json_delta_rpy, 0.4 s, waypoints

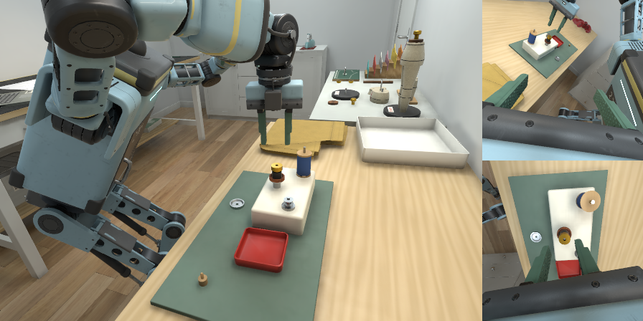R 492 -296 179, 1 0 -100, 97 -24 1, 40. L 446 102 281, -11 -89 -44, -96 -2 29, 110. Camera 397 -863 420, 2 89 -45, 100 -6 -6

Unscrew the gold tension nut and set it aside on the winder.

{"right": {"position": {"x": 0.1, "y": 1.1, "z": -7.7}, "rotation": {"roll": 0.3, "pitch": 0.3, "yaw": -18.6}}, "left": {"position": {"x": -0.2, "y": 0.1, "z": -0.1}}}
